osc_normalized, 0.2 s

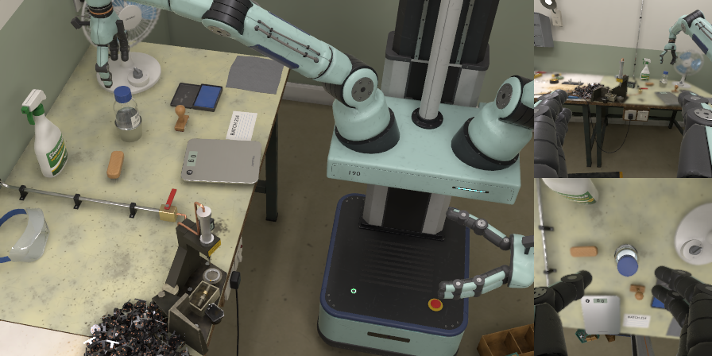R 111 -865 264, 0 0 -100, -100 -8 0, 90, tips 0 -57 177, 15 55 178, -15 55 178. L 583 56 288, -3 -100 -7, -99 2 14, 152, tips 0 92 177, 15 -91 178, -15 -91 178. Camera 1532 -130 1476, -66 -14 -73, -20 98 -1

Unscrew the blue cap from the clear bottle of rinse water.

[-0.013, 0.002, -0.056, 0.000, 0.000, 0.000, -0.10, 0.000, 0.027, 0.003, 0.000, -0.027, 0.000, 0.000, -0.027, 0.000, 0.000, 0.000, 0.000, 0.000, 0.000, 0.000, -1.00, 0.000, 0.000, 0.000, 0.000, 0.000, 0.000, 0.000, 0.000, 0.000]
